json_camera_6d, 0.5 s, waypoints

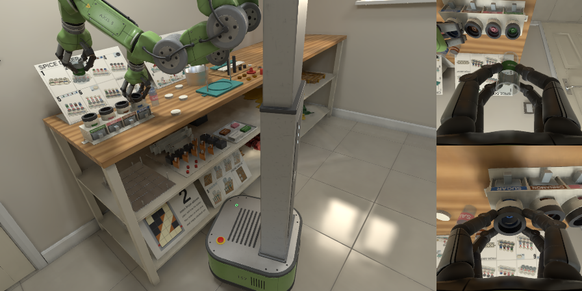R -370 -222 1124, -25 63 73, -66 44 -61, 40, tips 18 -27 146, 18 29 148, -18 30 147, -18 -28 147. L -488 -278 866, -37 50 78, -66 45 -60, 20, tips 18 17 146, 18 -19 148, -18 -20 148, -18 18 147. Base. Camera 1333, -9 -84 -53
{"right": {"position": [-0.370, -0.222, 1.124], "rotation": [0.707, 0.637, -0.307, -0.660, 0.439, -0.609], "gripper": 0.040, "thumb": [0.018, -0.027, 0.146], "index": [0.018, 0.029, 0.148], "middle": [-0.018, 0.030, 0.147], "ring": [-0.018, -0.028, 0.147]}, "left": {"position": [-0.488, -0.278, 0.866], "rotation": [0.654, 0.739, -0.163, -0.661, 0.453, -0.598], "gripper": 0.020, "thumb": [0.018, 0.017, 0.146], "index": [0.018, -0.019, 0.148], "middle": [-0.018, -0.020, 0.148], "ring": [-0.018, 0.018, 0.147]}, "base": [0.000, 0.000, 0.000]}

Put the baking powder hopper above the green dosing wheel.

{"right": {"position": [-0.370, -0.218, 1.127], "rotation": [0.745, 0.465, -0.479, -0.663, 0.435, -0.609], "gripper": 0.025, "thumb": [0.018, -0.012, 0.141], "index": [0.018, 0.011, 0.144], "middle": [-0.018, 0.012, 0.142], "ring": [-0.018, -0.012, 0.144]}, "left": {"position": [-0.488, -0.278, 0.866], "rotation": [0.653, 0.739, -0.163, -0.661, 0.452, -0.599], "gripper": 0.005, "thumb": [0.017, 0.004, 0.141], "index": [0.018, -0.003, 0.142], "middle": [-0.018, -0.005, 0.144], "ring": [-0.018, 0.006, 0.143]}, "base": [0.000, 0.000, 0.000]}
